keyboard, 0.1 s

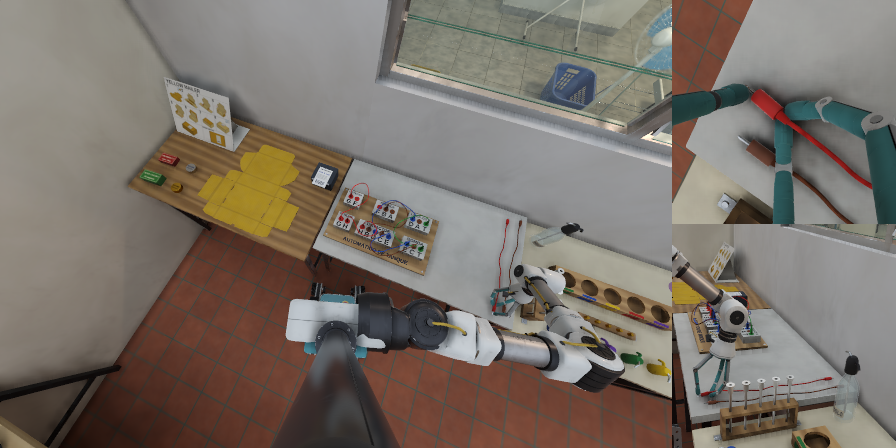R 730 1143 39, -10 96 -26, 37 28 89, 23, tips 0 -39 200, 6 4 200, -6 3 199. Base. Camera 1158, -1 93 36, 100 1 0

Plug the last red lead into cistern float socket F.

> k4 j2 x1
